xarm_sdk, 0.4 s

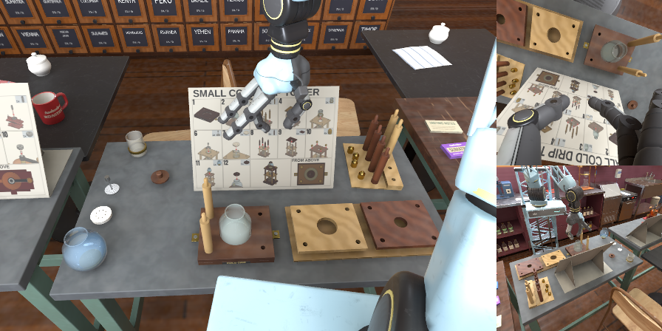R 596 176 277, -2 2 -100, -39 92 2, 33, tips 0 -29 175, 30 125 157, 0 27 178, -30 124 157. Camera -33 167 765, 70 9 -71, 13 -99 1
arm.set_servo_cartesian([596.1, 176.1, 276.8, 178.7, -0.4, -156.8])
arm.set_gripper_position(182)
arm.move_thumb(0.0, -29.1, 175.2)
arm.move_index(30.3, 124.8, 157.0)
arm.move_middle(0.0, 26.7, 177.8)
arm.move_ring(-30.3, 124.4, 157.3)

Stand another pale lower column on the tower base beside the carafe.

arm.set_servo_cartesian([655.7, 92.4, 292.1, 179.4, -0.5, -169.0])
arm.set_gripper_position(183)
arm.move_thumb(0.0, -29.4, 175.1)
arm.move_index(30.3, 124.2, 157.5)
arm.move_middle(0.0, 27.2, 177.8)
arm.move_ring(-30.3, 123.9, 157.8)
